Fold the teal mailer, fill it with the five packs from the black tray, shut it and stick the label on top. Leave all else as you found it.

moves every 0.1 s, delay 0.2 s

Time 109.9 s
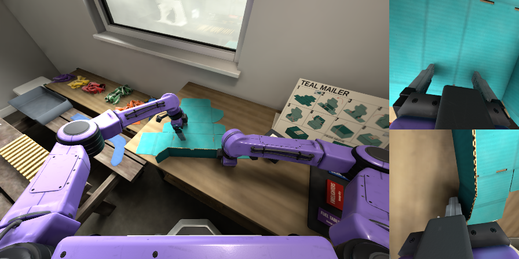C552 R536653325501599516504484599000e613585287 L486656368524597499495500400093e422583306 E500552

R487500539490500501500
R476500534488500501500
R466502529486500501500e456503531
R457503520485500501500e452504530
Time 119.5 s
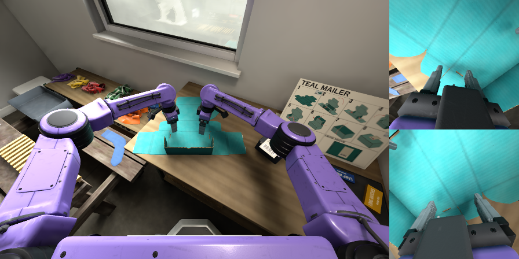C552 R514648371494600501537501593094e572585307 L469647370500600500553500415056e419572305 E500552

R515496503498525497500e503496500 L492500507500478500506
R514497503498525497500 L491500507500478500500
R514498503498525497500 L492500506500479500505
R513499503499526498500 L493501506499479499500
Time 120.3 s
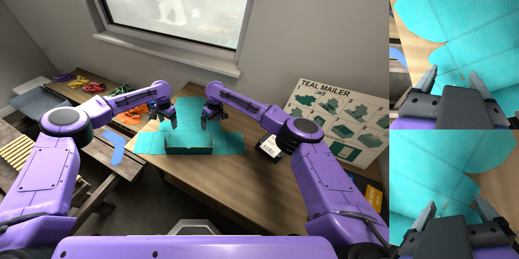C552 R523646373499600500582501557094e574581307 L464647374501600499586498449079e421571305 E500552

R509504504500525502500e506502499 L495504504500478499505
R509505504499526502500e504503499 L495504504499478498500
R509505504499525502500e504501499 L495504504499479498505
R509505505499524502500e503501499 L496504504499480498500
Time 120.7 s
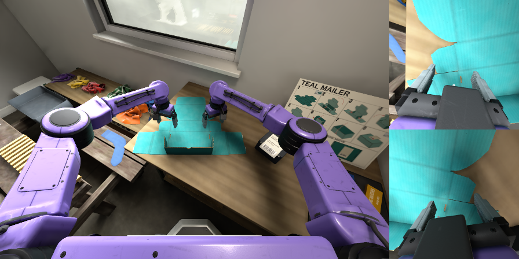C552 R526647375497600500595503532094e576581307 L463648375503600500596497472089e420572305 E500552

R508505504500522502500e504502500 L496504503500482499500
R506504503500517501500 L497503503500486499500
R504502502500511501500 L498502501500491500500
L499501501
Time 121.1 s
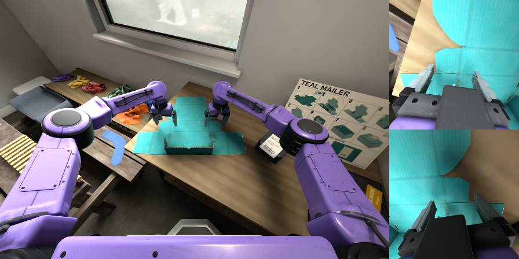C552 R529649376495600500599505509094e577582306 L461649376505600500599495491094e421572305 E500552

R500500500500502500500
R500500500
hold
hold
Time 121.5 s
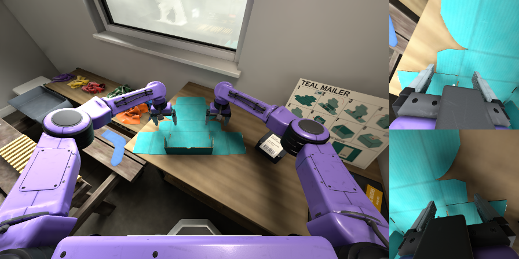C552 R530650376495600500600505499094e577582306 L461649377505600500600495499094e421572305 E500552

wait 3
R500499498 L500499498
hold
hold
L500499499
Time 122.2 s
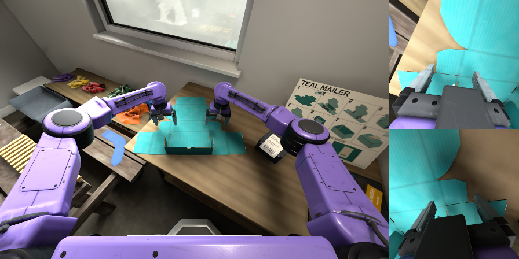C552 R530649376495600500600505499094e578582306 L461649377505600500600495499094e420572305 E500552

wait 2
R496512502 L499511502500499500500
R493522504500499500500 L498522503
R492526504 L498526503
R495520503 L499521502
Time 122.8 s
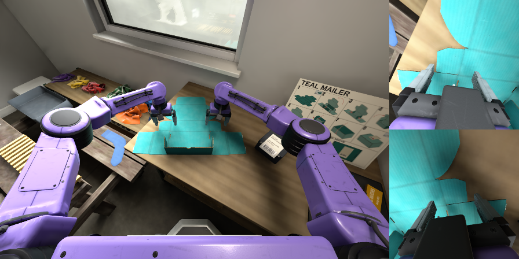C552 R530650376495600500600505499094e577582306 L461650377505600500600495499094e420572305 E500552

R494511501 L504511501
R492505500 L508504500
R492501500 L509501499
R495499500 L506500500
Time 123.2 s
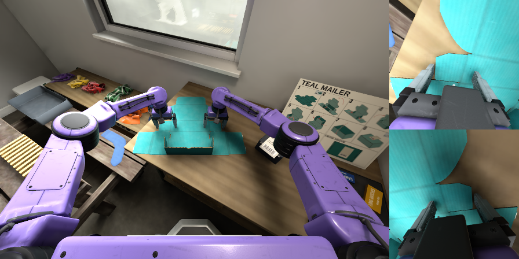C552 R527657377495600500600505500094e572585307 L460657377505600500600495500094e423576306 E500552

R494493500 L507494500
R493487500 L507488500
R491482499 L509482499
R489480499e499495501 L511480498e498493500
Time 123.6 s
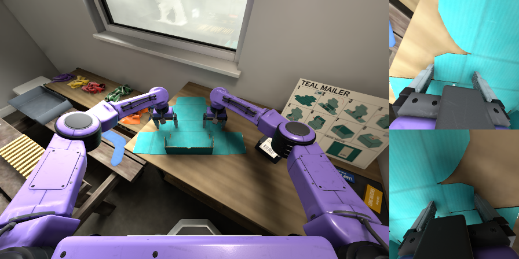C552 R527657377496600500600504500094e571584307 L461656378503600500600497500094e424575306 E500552

R487480499 L513480498
R486482499 L514482499500500497500
R494486499500500504500 L506486499500500495500
R503490499500500507500 L497491500500500493500
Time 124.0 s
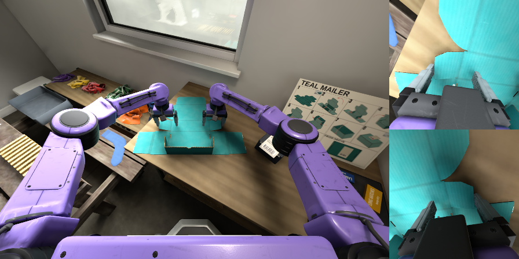C552 R525650378497600500600503500094e571582308 L463650378503600500600497500094e424572306 E500552

R510498499500500513500 L490498500499500488500
R515503500500500517500 L486503501499500484500
R512508499500500520500 L488507500500500480500
R510510500500500521500 L491509499500500479500
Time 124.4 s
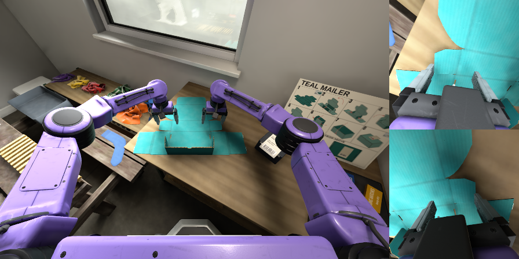C552 R526648377489599500599511500094e578582306 L462648377511599500599489500094e419572305 E500552

R506509500500500520500 L494509500500500479500
R503508501500500518500e517519490 L497508500500500481500
R501506500500500514500 L499506501500500486500
R500504500500500509500 L500504500500500491500
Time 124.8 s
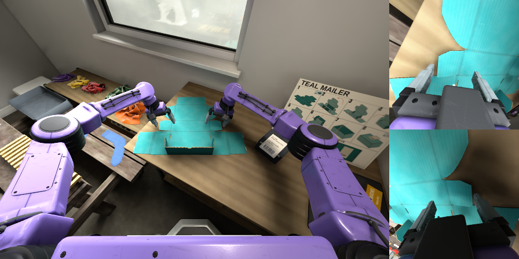C552 R529651377468595500595532500094e586587303 L459650377533595500595467500094e411578302 E500552

hold
hold
hold
R494498500 L507500499
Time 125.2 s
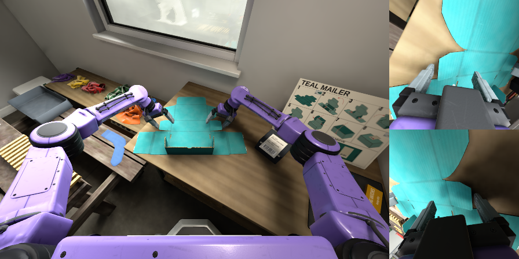C552 R529652377458591500591542500094e587590302 L459651377542591500591458500094e410580301 E500552

R488495500 L513500499
R483489500 L518496498
R482483500 L517491499e505498503
R479479499 L518485499e503495501
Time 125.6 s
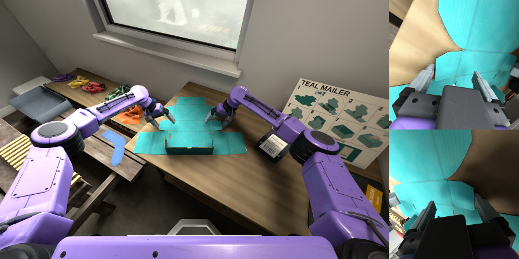C552 R526650377458591500591542500094e586589303 L461651377542591500591458500094e411579302 E500552

R476479499500500501487 L519481500e504493501
R472483500 L521479500e506492503
R470490500500500501470 L524480500500500499480
R470501500 L527487499
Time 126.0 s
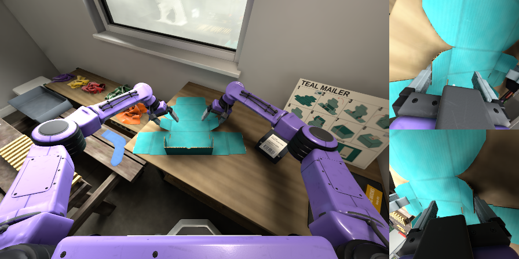C552 R519644377458591500591542500081e583586304 L467646377542591500591458500094e412578302 E500552

R470510500500500500482 L529496499500500500465
R474517500 L529506499
R477520500 L527513500500500500487
R482521500 L523518500
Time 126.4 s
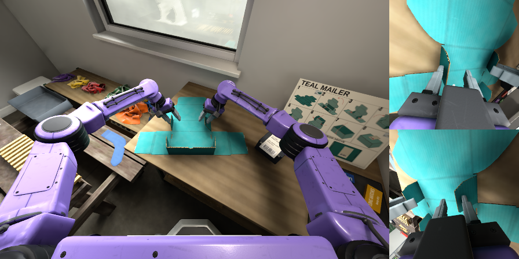C552 R510646377458591500591542500038e576586306 L476644377542591500591458500051e416576304 E500552

R486519500e485512499 L520520500
R492514500 L516520500
R496508500 L512518500
L507513500
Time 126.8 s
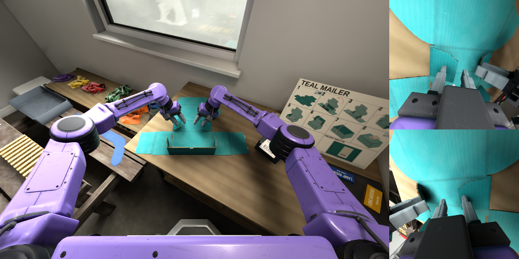C552 R505652377458591500591542500038e571589306 L483649377542591500591458500038e422579305 E500552

R501499500 L503505500
R505489500500500497500 L496491500500500503500
R512478500500500493500 L488478500500500507500
R522470500500500487500 L478470500500500513500e493477500
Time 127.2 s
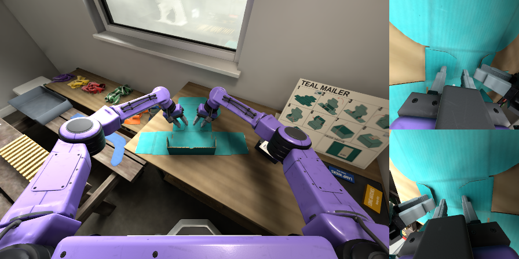C552 R505652377459591500591541500038e571590306 L484652377542591500591458500038e424580306 E500552

R529471499500500482500 L471471499501500518500
R537478499500500479500 L464478500500500521500
R539485501500500478496 L461484501500500522496
R532492509500500481500 L467485499500500519500
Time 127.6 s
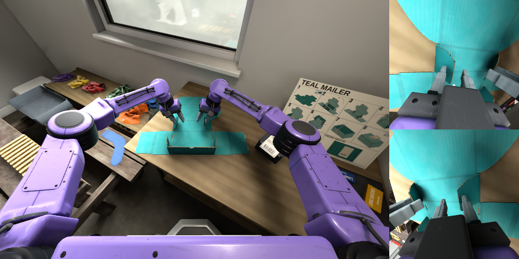C552 R513642377474597500597526500038e573581307 L476642377526596500596474500038e422572306 E500552

R521496518500500484500 L478483497500500516500
R511499526500500486500 L488479495500500513500
R506499526500500488500 L495479493500500511500
R504499518 L507482483500500508500e500484499
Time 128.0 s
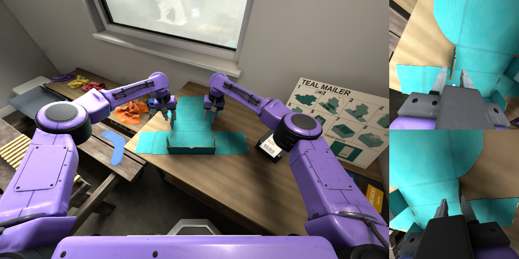C552 R521640381493600500600507500034e566577308 L468637376508600500600492500034e422565305 E500552

L519487472500500505514
L530492463
L536496459499500501523
L538498458e502487498
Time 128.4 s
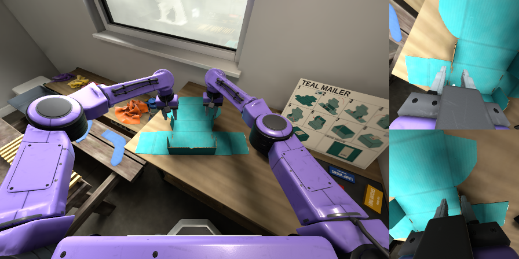C552 R523641386499600500600501500034e552578307 L472633369501600501600499500048e422560304 E500552

L536500460499500500514e504490499
L525500472
L514500484
R500500500
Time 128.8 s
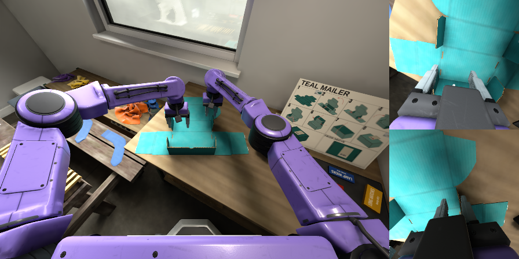C552 R522641386500600500600500500034e552578307 L483633357500600500600500500076e422556304 E500552

hold
L500500500
hold
hold
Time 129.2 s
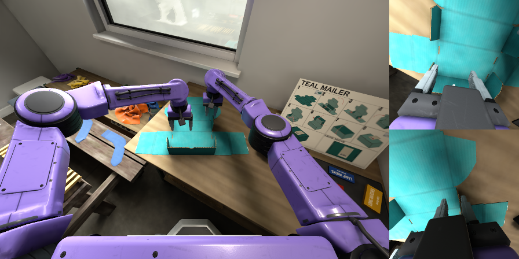C552 R522641386500600500600500500034e552578307 L485633356500600500600500500076e423556304 E500552

R502505500500500500496 L503522495
R505511500 L505544489e504519505
R507517501500500500495 L508564484e507529507
R508518501 L508567484500501500500e508533507
R506514501 L506554488
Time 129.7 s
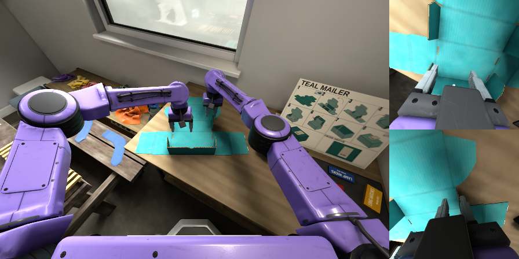C552 R523643386500600500600500500025e552579308 L486640354500600500600500500076e424560305 E500552

R503507500 L503537493
L501519497
hold
R500500500500500499496
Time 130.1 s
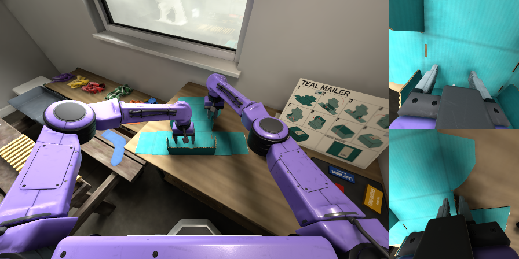C552 R525647386499600500600501500025e551581307 L487657351500600500600500499076e426567306 E500552

hold
R500501501499500500496
R500500501500500500496
R500501501500500500496
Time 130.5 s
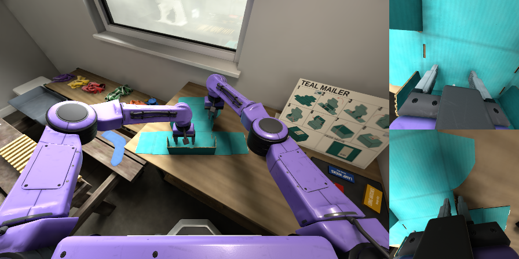C552 R525647386500600500600500500019e551581307 L487657351500600501600500499076e426567307 E500552

R500501501500500500496
R500501501500500500496
R500500501499500500497
R500500501500500500497
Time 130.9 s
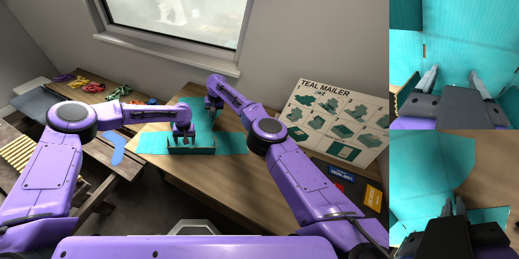C552 R525647386500600500600500500013e551581307 L487657351500600501600500499076e426567307 E500552

hold
R500501501500500500497
hold
R500500501
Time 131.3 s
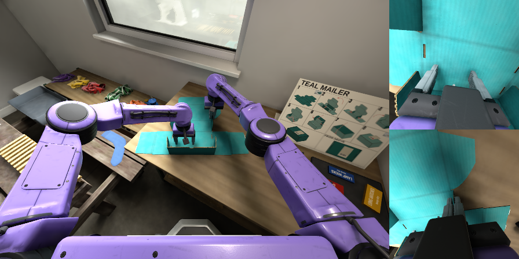C552 R525647386500600500600500500003e551581307 L488657351500600501600500499076e426567307 E500552

R500497498502500500500
R500493492504500500500e554494506
R501489487506500500500e567491504
R500486480506500501500e563490498
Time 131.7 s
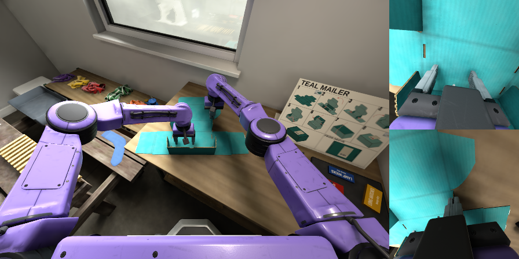C552 R525647386500600501600500500002e557580308 L488657351500600501600500499076e426567307 E500552

R499485476507500500505e553489496
R498486472507500501500
R497489470507499501505
R497493469506498501500
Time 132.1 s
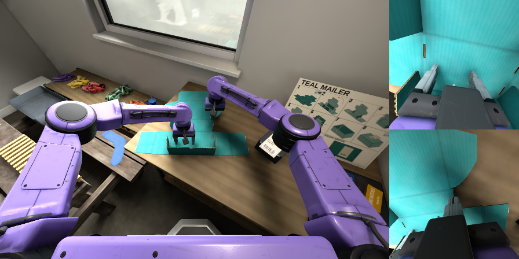C552 R525642381501599511600499499003e575577307 L487657351500600500600500498076e425567307 E500552

R497498468506498501500
R497503468505498500500
R497507468505498500500e525499490
R497512468505498500500e523503490
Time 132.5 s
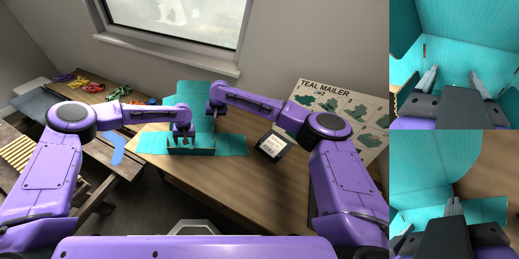C552 R525639373501597522600500498003e588573304 L487657351500600500600500498076e425567307 E500552

R497516470506498500500e520506491 Le499504500
R497519473506498500500
R497521476506498500500
R497522480504499500500
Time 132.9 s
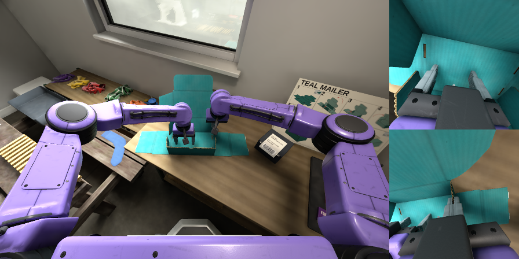C552 R525640364500595532600500498003e595573302 L487657351500600501600500499076e425567307 E500552

R498521484502499500500
R498517491
R498513496499498500500
hold
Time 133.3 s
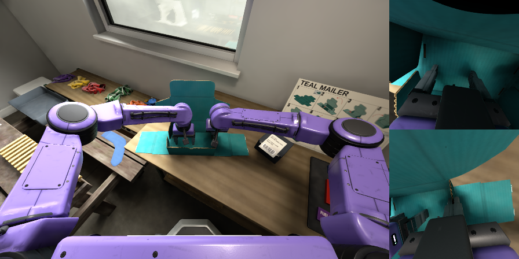C552 R525644357501592539600500498003e598574300 L487657351500600501600500499076e425568307 E500552

hold
hold
L499505500
L500501500499500500500
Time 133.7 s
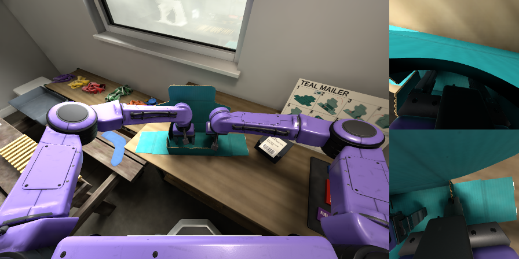C552 R525645356500592539600500499003e598574300 L487657351500600501600500499076e425568307 E500552

L500492500499502500486
L500472500
L499449501500501500484e492472495
L497434501e488465492
L493431501500500499483e484467490
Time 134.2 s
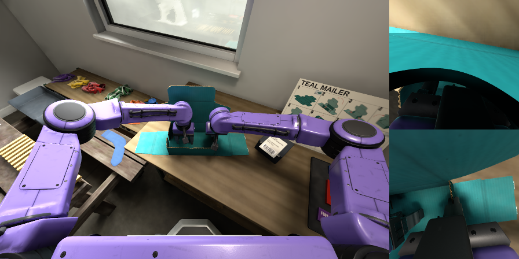C552 R525645356500592539600500499003e598574299 L488650351500600500600500497048e425563306 E500552

L476442502499500496500
L458457503499500492484
L442472505499500489500e439497474
L434482505499500488485e436506470
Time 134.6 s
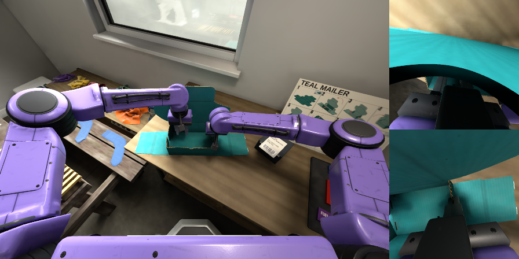C552 R524645356500592539600500500002e598575300 L482631351503600501600497497015e416554302 E500552

L430489505499500487500e438514467
L430495505499500487500e443516464
L430502505499500485500e449522464
L431510504498500484500
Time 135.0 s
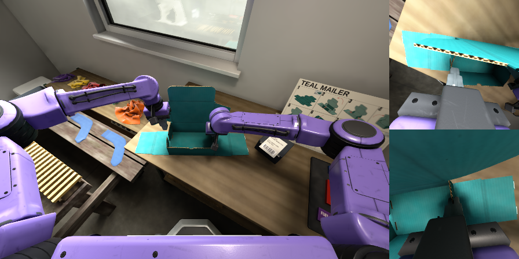C552 R525645356500592539600500500002e598575300 L461626352517598500598483497000e396557291 E500552

L432517504498500483500
L434523504499500483500
L438530504499500484500
L444537503500500486500
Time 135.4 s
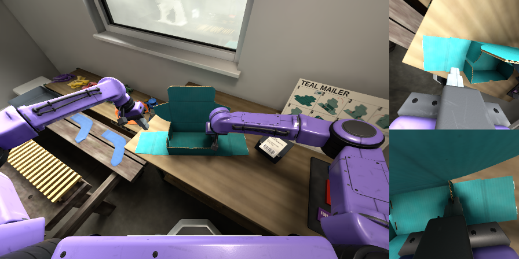C552 R525646356500592539600500500002e598575300 L439630353535594499594465497000e383564280 E500552

L456546502500500490500e492524491
Re499504500 L468551502e498523498
L482543501e501519502
L490529501
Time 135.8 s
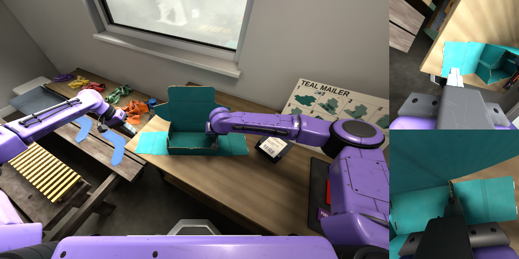C552 R525645356500592539600500500002e598574300 L424642353547588498588453497000e379572276 E500552

L496514501
hold
hold
hold
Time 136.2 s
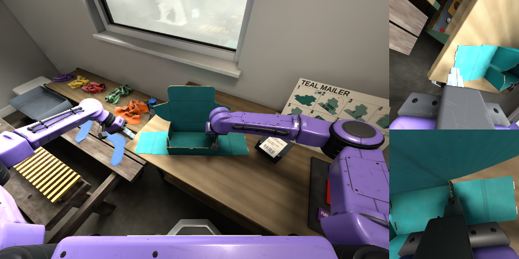C552 R525645356500592539600500500002e598575300 L421650353547588499588453497000e379575277 E500552

hold
hold
L500501501
L500501502
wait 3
L500501501
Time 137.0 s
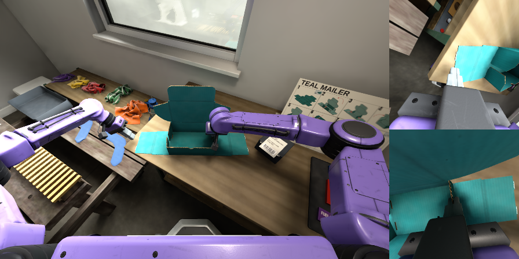C552 R525645356500592539600500500002e598575300 L421650354547588499588453497000e380575277 E500552

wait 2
R501506502498500501490 L503511498500499500500
R502506502499500503500 L505520495
R502506502499500505500 L505521495499498500500
R502506502499500505500
R502506502498500505500
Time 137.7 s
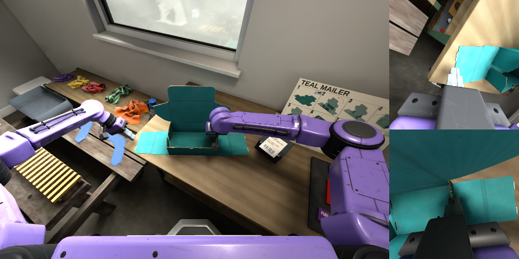C552 R525645356499592539600502500002e600575299 L422653353547588499588453497000e380576277 E500552

R502506502498500505500 L501502501500500500500
R502506502 L506503500
R501506502499500503500 L512505500
L517507500
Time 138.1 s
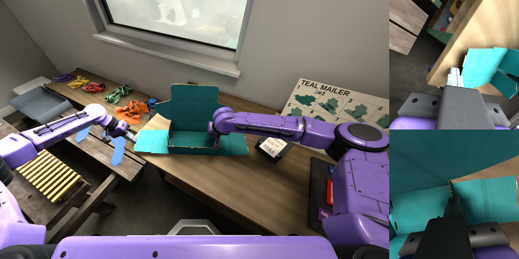C552 R525645356494592539600507500002e602576297 L423655352547588499588453499000e380576277 E500552

L518506501
R499506502498500498500 L515499501
R498506502498500496500 L512492501
R497506502498500494500 L509486501
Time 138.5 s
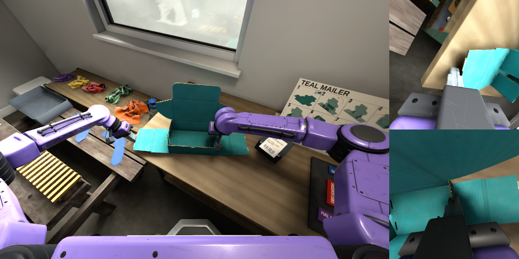C552 R526645356492592539600508500002e602576297 L427656352547588499588453498000e381576278 E500552

R496506501498499494500 L507480501
L510473501
L514466501e497490497
L519462501500500501500e499490499
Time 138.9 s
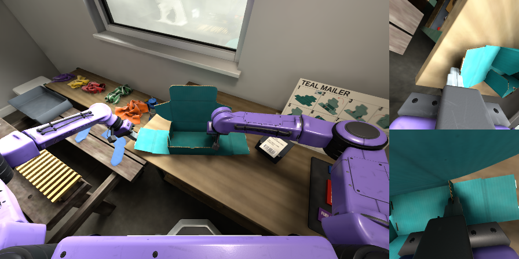C552 R525645356500592539600501499002e598574299 L429652352547588499588453499000e380574278 E500552

L522462501500500502500e501488501
L525464500500500503500
L528465501500500503500
L530468500500501504500
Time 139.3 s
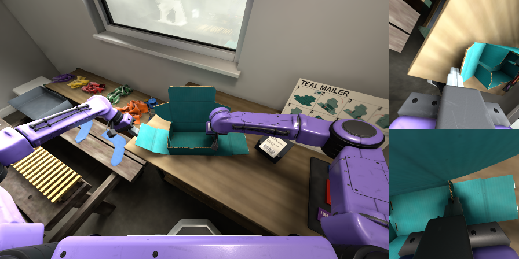C552 R525646356500592539600500499002e598574300 L434642352546589499589454499000e380571277 E500552

L532470500500501505514
L535475500500500505509
L537479500500500505512
L540487500500500505500e517488517
